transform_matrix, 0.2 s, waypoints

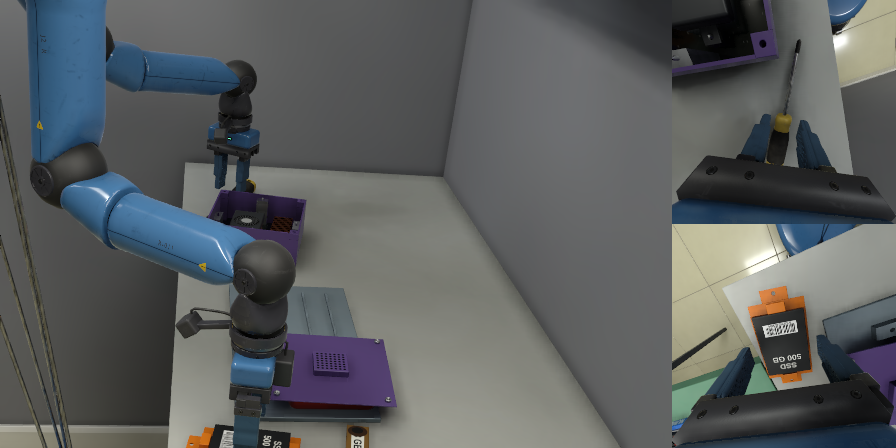R 182 -504 36, 0 0 -100, 66 75 0, 88. L 592 186 49, 0 0 -100, -49 87 0, 38. Base. Camera -377 -1256 735, 61 69 -40, 78 -62 11
right matrix: -0.751 0.660 0.000 0.182 0.660 0.751 0.000 -0.504 0.000 0.000 -1.000 0.036; gripper: 0.088
left matrix: -0.874 -0.485 0.001 0.592 -0.485 0.874 0.004 0.186 -0.003 0.003 -1.000 0.049; gripper: 0.038
base: 0.000 0.000 0.000

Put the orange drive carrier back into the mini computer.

right matrix: -0.751 0.660 0.000 0.183 0.660 0.751 0.000 -0.505 0.000 0.000 -1.000 0.014
left matrix: -0.873 -0.488 0.003 0.592 -0.488 0.873 0.001 0.186 -0.003 0.000 -1.000 0.049
